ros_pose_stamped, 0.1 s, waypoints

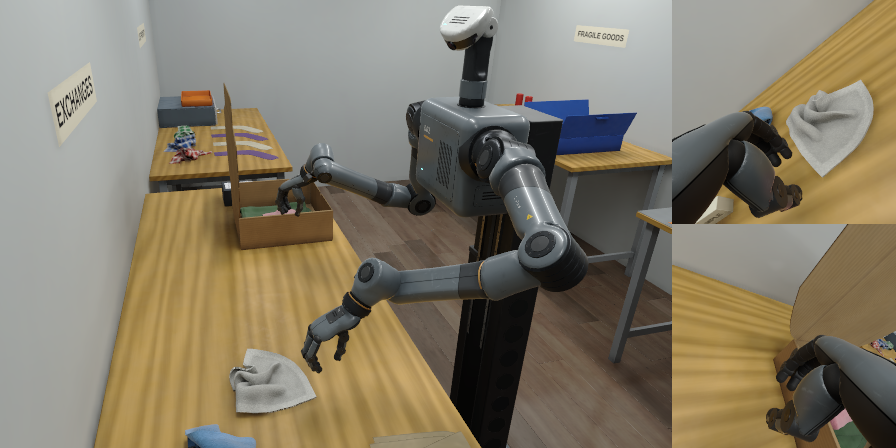R 442 -397 202, 2 1 -100, 77 -64 1, 34, tips 17 22 123, 26 72 124, 6 72 125, -15 72 121. L 477 263 125, 0 0 -100, -100 -5 0, 34, tips 17 -21 123, 26 -72 125, 6 -72 125, -15 -73 121. Base. Camera 691 1153 860, -23 -88 -41, -97 25 1
right_pose: {position: {x: 0.4425, y: -0.3966, z: 0.2024}, orientation: {x: -0.905, y: -0.424, z: -0.009, w: 0.000}}
right_gripper: {position: 0.0336}
right_thumb: {thumb_x: 0.0170, thumb_y: 0.0221, thumb_z: 0.1230}
right_index: {index_x: 0.0258, index_y: 0.0722, index_z: 0.1244}
right_middle: {middle_x: 0.0056, middle_y: 0.0722, middle_z: 0.1246}
right_ring: {ring_x: -0.0148, ring_y: 0.0721, ring_z: 0.1212}
left_pose: {position: {x: 0.4765, y: 0.2627, z: 0.1252}, orientation: {x: -0.723, y: 0.691, z: 0.001, w: 0.000}}
left_gripper: {position: 0.0344}
left_thumb: {thumb_x: 0.0171, thumb_y: -0.0213, thumb_z: 0.1233}
left_index: {index_x: 0.0258, index_y: -0.0720, index_z: 0.1250}
left_middle: {middle_x: 0.0056, middle_y: -0.0724, middle_z: 0.1250}
left_ring: {ring_x: -0.0149, ring_y: -0.0729, ring_z: 0.1205}
base: {forward: 0.0000, left: 0.0000, turn_left: 0.000}

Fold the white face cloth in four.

right_pose: {position: {x: 0.4597, y: -0.3287, z: 0.2024}, orientation: {x: -0.850, y: -0.527, z: -0.010, w: 0.002}}
right_gripper: {position: 0.0333}
right_thumb: {thumb_x: 0.0171, thumb_y: 0.0219, thumb_z: 0.1231}
right_index: {index_x: 0.0255, index_y: 0.0723, index_z: 0.1244}
right_ring: {ring_x: -0.0145, ring_y: 0.0722, ring_z: 0.1212}
left_pose: {position: {x: 0.4818, y: 0.2593, z: 0.1252}, orientation: {x: -0.726, y: 0.688, z: 0.001, w: 0.000}}
left_gripper: {position: 0.0340}
left_thumb: {thumb_x: 0.0171, thumb_y: -0.0210, thumb_z: 0.1234}
left_index: {index_x: 0.0258, index_y: -0.0717, index_z: 0.1251}
left_middle: {middle_x: 0.0056, middle_y: -0.0723, middle_z: 0.1251}
left_ring: {ring_x: -0.0151, ring_y: -0.0728, ring_z: 0.1205}
